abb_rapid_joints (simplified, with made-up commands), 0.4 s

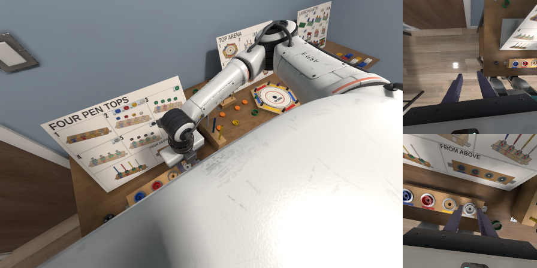R joints 86 32 -111 124 -106 73 -89, 316 -101 52, 0 0 -100, 7 -100 0, 44. L joints 122 84 -96 114 -76 111 -140, 341 411 309, 0 0 -100, 11 -99 0, 44. Torso joints 383. Base. Head -34 57. Camera 128 -40 559, 45 -31 -83, -57 -82 0
T_ROB_R: MoveAbsJ [86.2,31.7,-110.7,124.2,-106.3,73.2,-88.6], v10, fine, tool0;
T_ROB_R: g_MoveTo 43.9;
T_ROB_L: MoveAbsJ [121.6,83.5,-96.3,114.4,-75.8,111.3,-140.1], v10, fine, tool0;
T_ROB_L: g_MoveTo 43.9;
Set_torso [383.0];
Set_base [0.0,0.0,0.0];
Set_head [-34.4,56.5];

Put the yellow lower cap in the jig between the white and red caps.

T_ROB_R: MoveAbsJ [94.2,37.6,-104.4,129.1,-95.1,78.8,-90.8], v200, fine, tool0;
T_ROB_L: MoveAbsJ [121.6,83.5,-96.3,114.5,-75.8,111.3,-140.0], v10, fine, tool0;
Set_head [-34.3,56.5];
